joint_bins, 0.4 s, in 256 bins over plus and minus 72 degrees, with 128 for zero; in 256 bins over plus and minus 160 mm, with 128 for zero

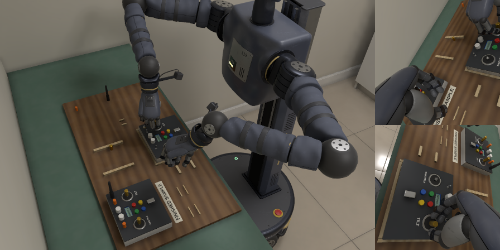R joints 100 32 -109 115 86 -56 19, 424 -54 72, -13 -29 -95, 40 86 -32, 17, tips 15 31 125, 24 63 125, 6 63 125, -10 40 66, -21 39 60. L joints 103 72 -104 128 77 -51 25, 456 214 138, 0 0 -100, -81 59 0, 23, tips 15 -28 125, 23 -66 126, 7 -66 125, -10 -40 66, -22 -39 60. Torso joints 633. Base. Camera 764 894 1018, -32 -64 -69, -90 44 1

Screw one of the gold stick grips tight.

122 123 136 115 160 115 27 45 128 128 128 128 128 128 128 128 128 128 128 128 128 128 128 129 128 128 128 129 128 128 60 128 128 128 128 128 128 128 128 128 128 128 128 128 128 128 126 128 128 128
